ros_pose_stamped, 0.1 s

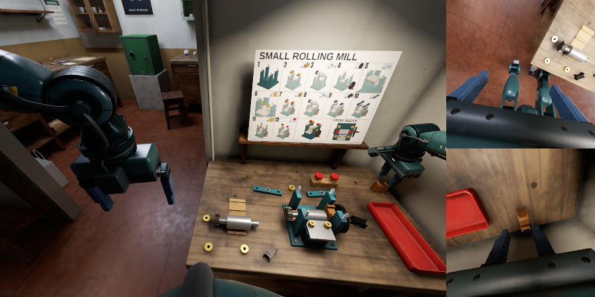R 457 -667 87, 5 -22 -97, 98 -19 9, 40. L 330 130 270, -1 0 -100, 0 -100 0, 110. Base. Camera 115 -10 553, 78 -9 -61, -12 -99 0
right_pose: {position: {x: 0.4568, y: -0.6669, z: 0.0868}, orientation: {x: 0.768, y: 0.630, z: -0.054, w: 0.102}}
right_gripper: {position: 0.0398}
left_pose: {position: {x: 0.3302, y: 0.1301, z: 0.2700}, orientation: {x: 1.000, y: 0.000, z: -0.003, w: 0.002}}
left_gripper: {position: 0.1100}
base: {forward: 0.0000, left: 0.0000, turn_left: 0.000}

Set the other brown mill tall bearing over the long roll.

right_pose: {position: {x: 0.4608, y: -0.6704, z: 0.0708}, orientation: {x: 0.769, y: 0.629, z: -0.051, w: 0.105}}
left_pose: {position: {x: 0.3300, y: 0.1299, z: 0.2699}, orientation: {x: 1.000, y: 0.000, z: -0.003, w: 0.002}}
